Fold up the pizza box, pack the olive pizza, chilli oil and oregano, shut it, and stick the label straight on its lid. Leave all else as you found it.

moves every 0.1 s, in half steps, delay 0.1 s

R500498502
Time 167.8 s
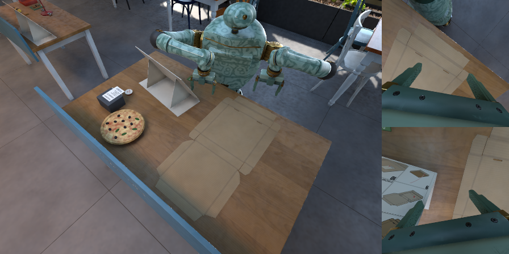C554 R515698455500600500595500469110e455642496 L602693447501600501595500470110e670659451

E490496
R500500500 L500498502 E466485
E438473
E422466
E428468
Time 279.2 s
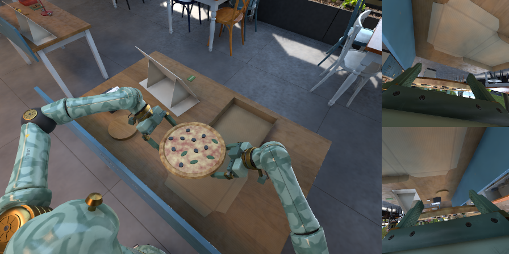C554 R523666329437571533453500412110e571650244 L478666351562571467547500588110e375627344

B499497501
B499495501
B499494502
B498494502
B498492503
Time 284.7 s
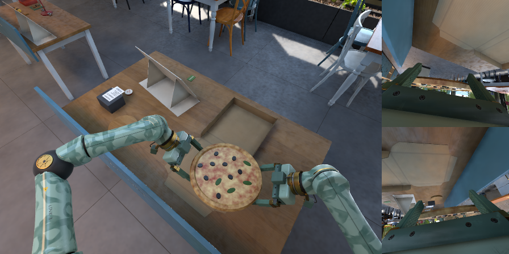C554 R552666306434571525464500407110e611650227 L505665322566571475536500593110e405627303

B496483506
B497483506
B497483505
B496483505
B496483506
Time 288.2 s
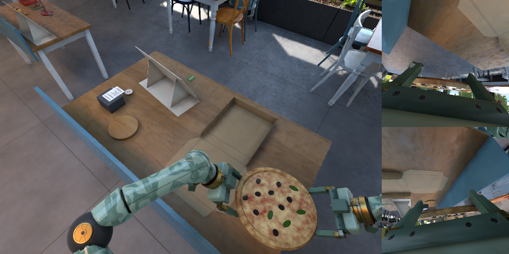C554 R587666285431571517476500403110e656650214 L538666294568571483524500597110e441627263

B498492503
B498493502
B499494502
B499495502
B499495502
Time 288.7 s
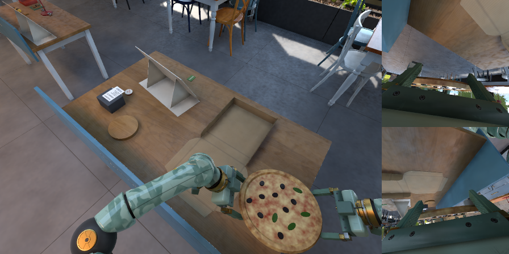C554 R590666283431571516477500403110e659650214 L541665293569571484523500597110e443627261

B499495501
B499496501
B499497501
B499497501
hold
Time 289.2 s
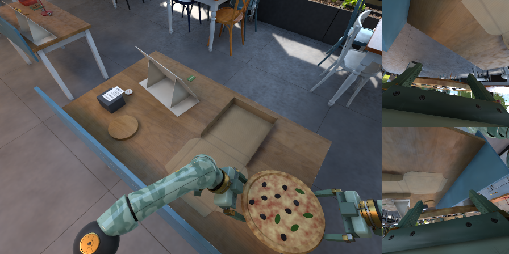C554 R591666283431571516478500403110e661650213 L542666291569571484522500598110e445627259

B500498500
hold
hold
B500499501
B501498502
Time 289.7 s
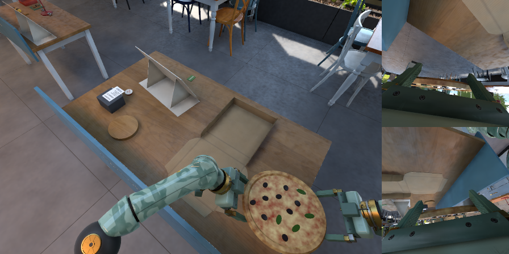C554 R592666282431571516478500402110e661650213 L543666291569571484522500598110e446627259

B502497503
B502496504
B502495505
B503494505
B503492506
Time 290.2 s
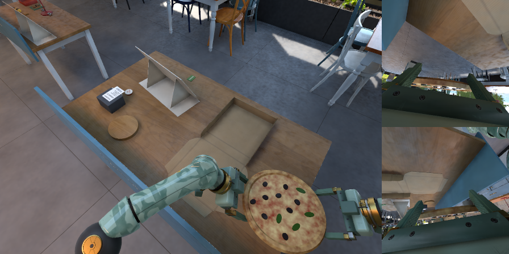C554 R592666284431571515479500402110e663650215 L543666292569571485521500598110e446627258

B503492507
B504492507
B504491507
B504490508
B505490508
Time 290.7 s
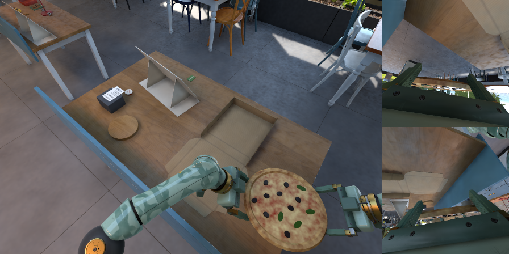C554 R594666286430571513482500402110e667650220 L545666293569571487518500598110e449627256

B505491508
B504491508
B503491507
B503492506
B503493506
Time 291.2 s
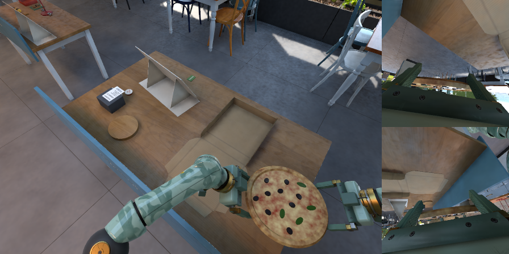C554 R596666289430571511485500401110e670650224 L546666294570571489515500599110e451627255

B503494505
B503495504
B502496504
B501497503
B501498501
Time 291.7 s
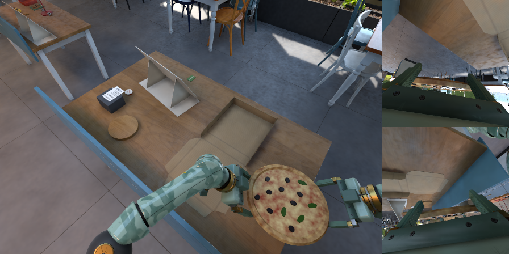C554 R597666290430571509486500401110e672650227 L547666295570571490513500599110e453627254

hold
B500499501
B501498502
B502497503
B502496503
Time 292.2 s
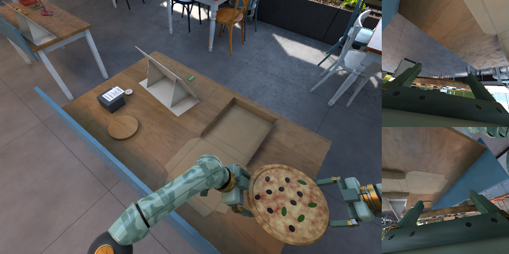C554 R597666291430571509487500401110e672650228 L547665295570571491513500599110e454627254

B502495504
B503493506
R498498498 B503492506
B503492507
B504492507
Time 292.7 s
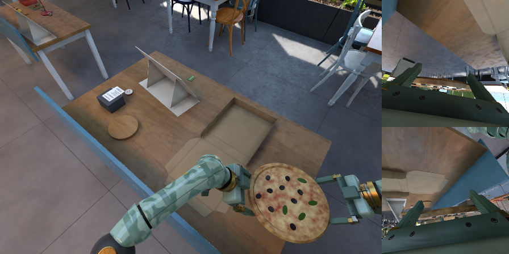C554 R598666293430571508489500401110e675650231 L549666296570571492511500599110e455627253

B504491507
B504491508
B505491508
B504491507
B504491508
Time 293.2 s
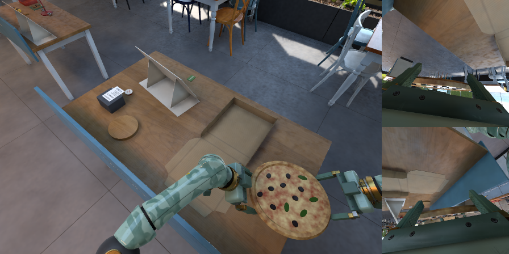C554 R599666295429571506492500400110e678650237 L550665297570571494508500600110e458627252

B504491507
B504492506
B503493506
B503493506
B502494505
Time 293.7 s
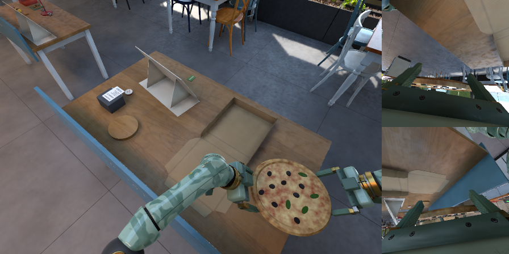C554 R601666298429571504495500400110e681650242 L551666299570571496505500600110e461627250

B502496503
B502497502
hold
B500499501
hold
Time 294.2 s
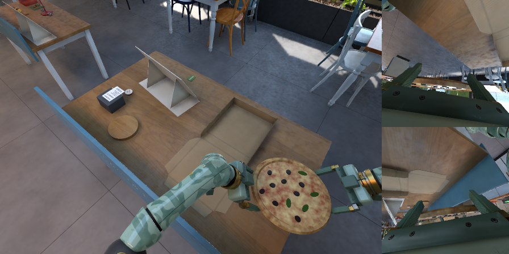C554 R601666300429571503496500400110e682650244 L552666300570571497504500600110e462627250

B501498502
B502497503
B502496504
B502495504
B503494505
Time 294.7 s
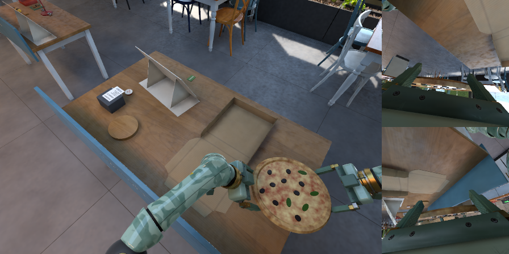C554 R602666300429571502496500400110e682650245 L552666300570571497504500600110e462627250

B503493506
B503492507
B504491507
B504491507
B504491508
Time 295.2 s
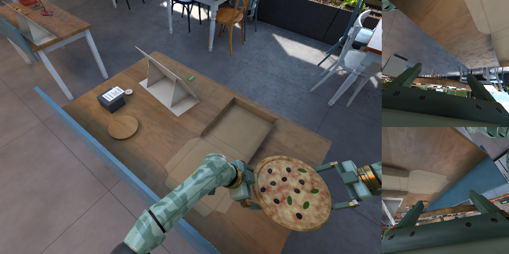C554 R603666303429571501499500400110e685650250 L553665301570571499501500600110e465627249

B504490508
B504490508
B504491507
B504492507
B504492507
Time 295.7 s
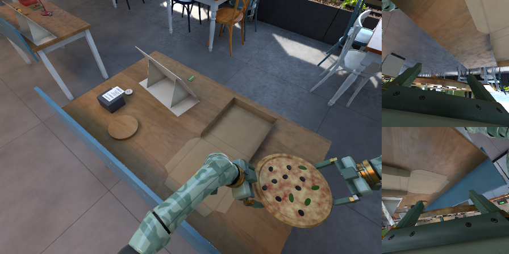C554 R604666306429571499502500400110e688650256 L555666303570571501498500600110e468627248

B503493506
B503494505
B503494504
B502496504
B501497503
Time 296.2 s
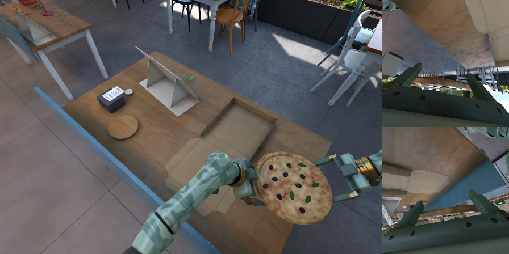C554 R605666308429571497504500400110e690650259 L555666304570571503496500600110e470627247

hold
hold
B501499501
B501498502
B501497502
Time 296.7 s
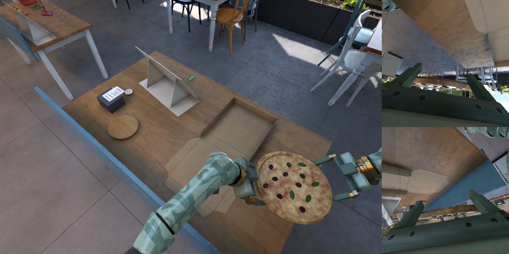C554 R605666309429571497505500400110e690650260 L555665304570571503495500600110e470627247

B502496503
B502495505
B503494505
B504493506
B503492507
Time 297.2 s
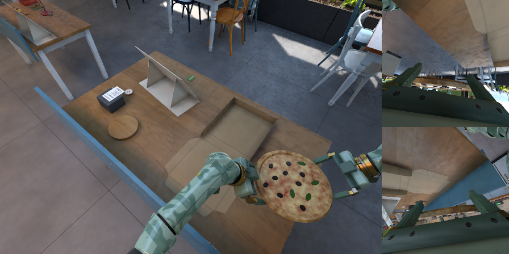C554 R605666310429571496506500400110e691650263 L556666305570571504494500600110e472627247

B503491507
B504491507
B505491508
B505491508
B504491507
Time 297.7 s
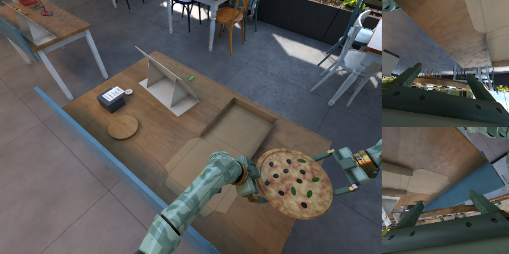C554 R606666313430571494509500400110e694650269 L557666307570571506491500600110e475627246

B504491507
B504491508
B503491507
B503492506
B503493506
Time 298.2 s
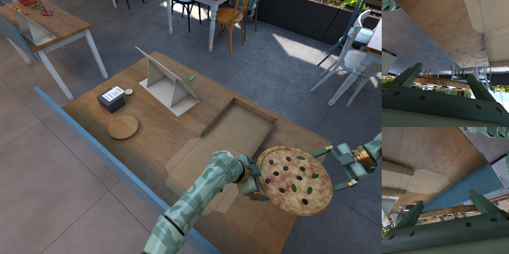C554 R607666316430571492512500401110e696650273 L558666308570571508488500599110e477627245

B503494505
B502495504
B502497503
B501498502
hold
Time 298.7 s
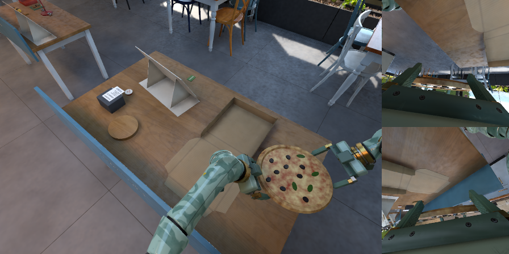C554 R608666318430571491513500401110e697650277 L559666309570571509487500599110e479627245

B501499501
hold
B501498502
B501496503
B502495504
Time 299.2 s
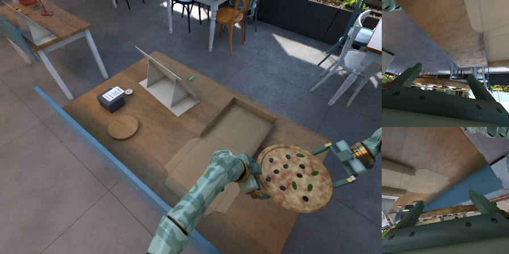C554 R608666318430571490514500401110e697650278 L559666309570571510486500599110e479627244

B503494505
B503493506
B503492506
B504492506
B504492507
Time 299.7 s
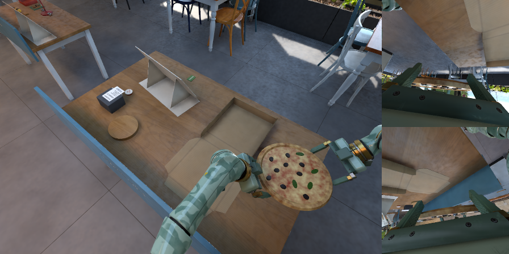C554 R608666321430571489516500401110e699650283 L560666310570571511484500599110e482627244

B504491508
B504490508
B504491508
B504491508
B504491507
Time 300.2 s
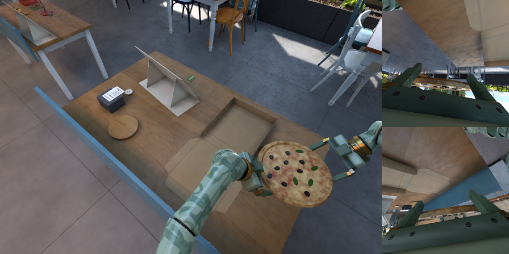C554 R609666324430571487519500402110e700650289 L561665312569571513481500598110e485627243

B504492507
B504492506
B503493506
B502494505
B502495504
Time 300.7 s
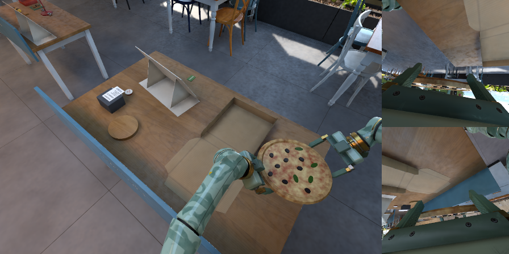C554 R610666326431571485521500402110e701650293 L562666314569571515479500598110e487627243

B502496503
B502497502
hold
hold
B500499501
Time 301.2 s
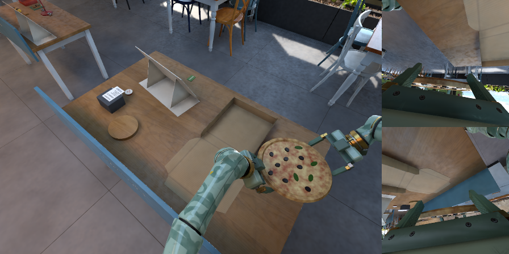C554 R610666328431571484522500403110e702650295 L562666315569571515478500598110e488627243

B501498502
B502496503
B502495504
B502494505
B503494506
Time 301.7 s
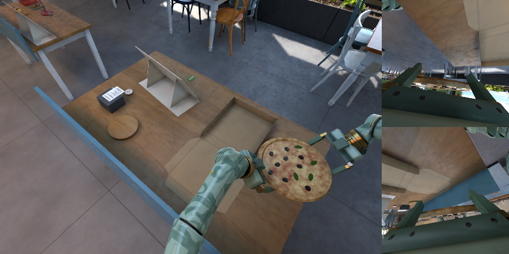C554 R610666329431571483523500403110e703650298 L562666315569571516477500597110e489627243

B503493507
B504492507
B504491507
B504491507
B504490508
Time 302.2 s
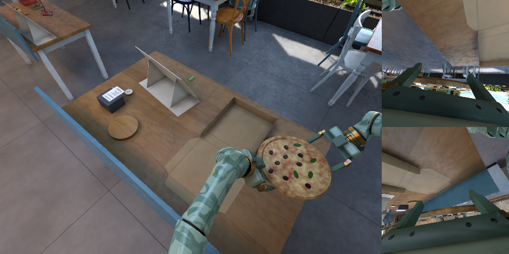C554 R610666331432571482526500403110e704650302 L563666316568571518474500597110e491627242

B504490508
B504491507
B504491507
B504492507
B504492507
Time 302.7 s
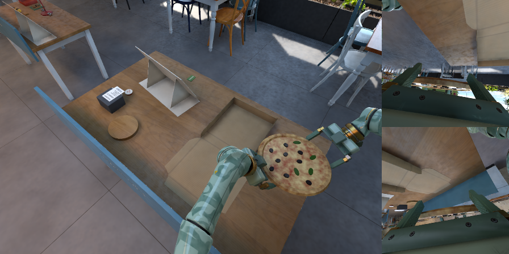C554 R611666334432571480528500404110e705650308 L564666318568571520472500596110e495627242

B503493506
B503494505
B502495504
B502496503
B501497502
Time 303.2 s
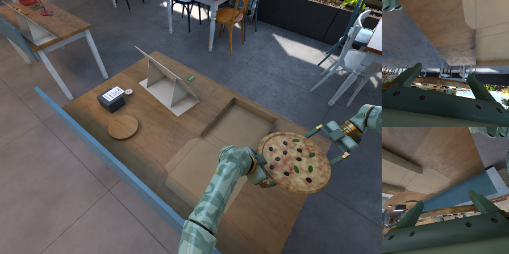C554 R611666337433571478530500405110e706650312 L564666320567571521470500595110e497627242

hold
B500500501
B501499501
B501498502
B502497503
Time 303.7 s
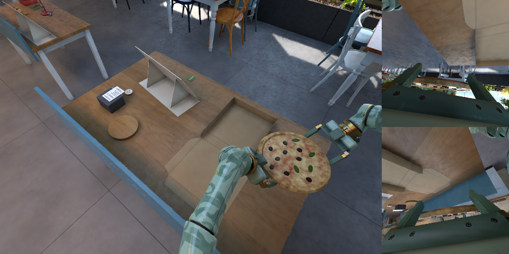C554 R611666337433571478531500405110e706650313 L564665320567571522469500595110e497627242

B502495504
B502494505
B503493505
B504492506
B504492507
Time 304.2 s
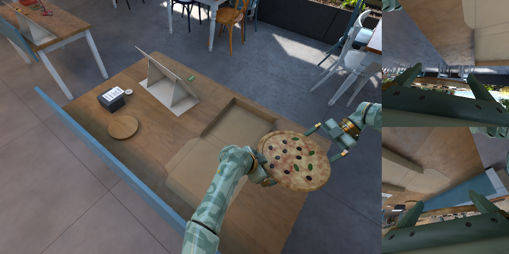C554 R611666339433571477533500405110e706650318 L565665321567571523467500595110e499627242

B504492507
B504491508
B504491508
B504491508
B504490508
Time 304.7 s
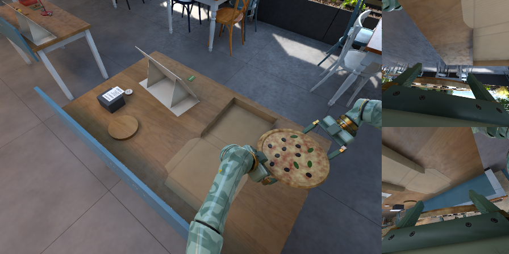C554 R611666342434571475535500406110e707650322 L565666323566571525465500594110e502627242

B504491507
B504492507
B503492506
B503493506
B503494505
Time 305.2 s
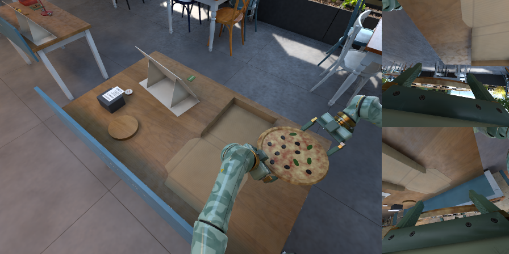C554 R611666345435571473538500407110e707650328 L566666324565571526462500593110e505627242

B502495504
B502496503
B501497502
hold
hold
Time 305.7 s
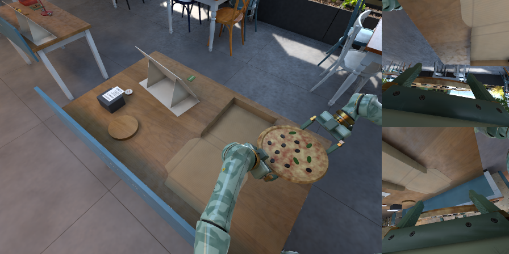C554 R611666347435571472539500408110e708650331 L566666325565571527461500592110e506627242

B501499501
B502498502
B502497503
B502495504
B502494505
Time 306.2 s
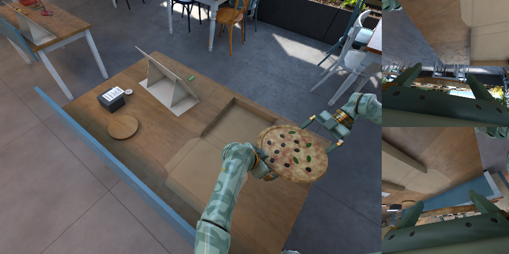C554 R611666348435571472540500408110e708650332 L566666326565571528460500592110e507627242

B503493506
B504492506
B504492507
B504492507
B504491508
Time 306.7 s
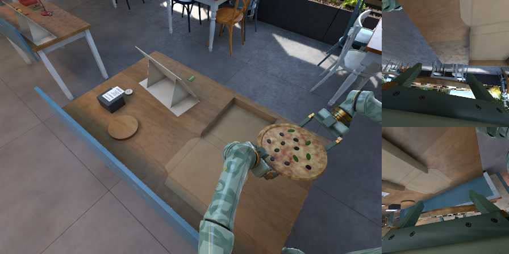C554 R611666350436571470542500409110e708650337 L567666327564571529458500591110e509627242

B504490508
B504490508
B504491507
B504492507
B504492507
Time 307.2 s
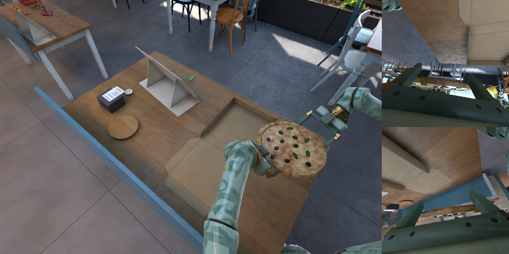C554 R611666354437571468545500410110e708650344 L567666329563571531455500590110e513627243

B503492507
B503493506
B503494505
B502495504
B502496503
